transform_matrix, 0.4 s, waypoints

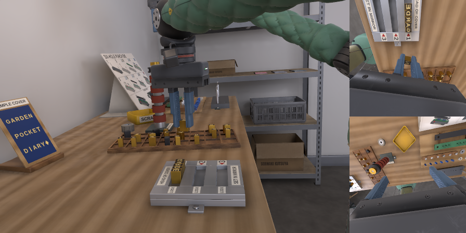R 766 -231 330, 0 0 -100, 0 -100 0, 110. L 661 251 99, 0 0 -100, 95 -30 0, 17. Camera 609 861 234, 11 -97 -20, -99 -10 -7
right matrix: 1.000 -0.001 -0.001 0.766 -0.001 -1.000 -0.001 -0.231 -0.001 0.001 -1.000 0.330; gripper: 0.110
left matrix: 0.298 0.954 -0.004 0.661 0.954 -0.298 -0.002 0.251 -0.003 -0.003 -1.000 0.099; gripper: 0.017

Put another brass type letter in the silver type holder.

right matrix: 1.000 0.000 0.000 0.766 0.000 -1.000 -0.001 -0.230 0.000 0.001 -1.000 0.330
left matrix: 0.155 0.988 0.000 0.669 0.988 -0.155 0.003 0.366 0.003 0.000 -1.000 0.089; gripper: 0.000
